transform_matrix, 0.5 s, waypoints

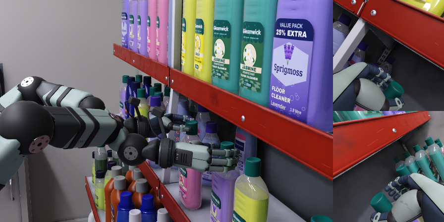R 700 -135 216, 96 26 -9, 26 -97 0, 47, tips 13 11 104, 18 70 105, 4 70 105, -10 70 102. L 692 59 218, 77 -63 -9, -64 -77 -4, 29, tips 13 -18 104, 18 -59 105, 3 -59 105, -10 -59 102. Camera 318 -917 513, 29 93 -24, 95 -30 1
right matrix: 0.088 0.259 0.962 0.700 0.024 -0.966 0.258 -0.135 0.996 0.001 -0.091 0.216; gripper: 0.047; thumb: 0.013 0.011 0.104; index: 0.018 0.070 0.105; middle: 0.004 0.070 0.105; ring: -0.010 0.070 0.102
left matrix: 0.044 -0.637 0.770 0.692 -0.090 -0.770 -0.632 0.059 0.995 -0.042 -0.091 0.218; gripper: 0.029; thumb: 0.013 -0.018 0.104; index: 0.018 -0.059 0.105; middle: 0.003 -0.059 0.105; ring: -0.010 -0.059 0.102

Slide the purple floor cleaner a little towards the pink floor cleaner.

right matrix: 0.087 0.260 0.962 0.703 0.025 -0.965 0.259 -0.134 0.996 0.002 -0.090 0.217; gripper: 0.040; thumb: 0.013 0.012 0.104; index: 0.018 0.064 0.105; middle: 0.004 0.066 0.105; ring: -0.010 0.065 0.102
left matrix: 0.044 -0.637 0.770 0.691 -0.091 -0.770 -0.632 0.059 0.995 -0.042 -0.092 0.218; gripper: 0.040; thumb: 0.013 -0.012 0.104; index: 0.018 -0.066 0.106; middle: 0.003 -0.066 0.105; ring: -0.010 -0.067 0.102
